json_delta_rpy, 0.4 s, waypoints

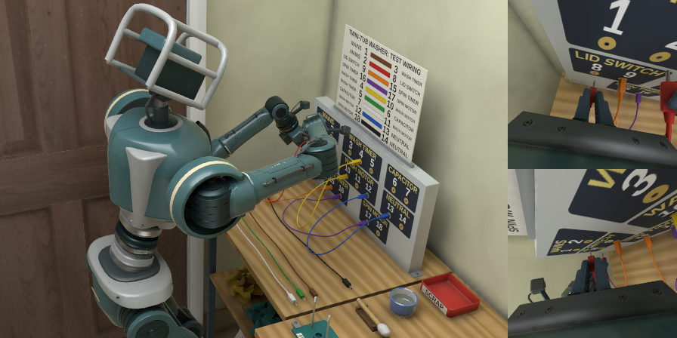R 638 179 217, 57 60 -56, -7 -64 -76, 11. L 643 250 138, 59 -5 -81, -10 -100 -1, 11. Base. Camera -505 -1315 1149, 45 74 -49, 87 -49 5

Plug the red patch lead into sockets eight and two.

{"right": {"position": {"x": 9.7, "y": 2.5, "z": -2.3}, "grip": 0.00}, "left": {"position": {"x": 10.6, "y": 1.1, "z": -2.3}, "grip": 0.00}}
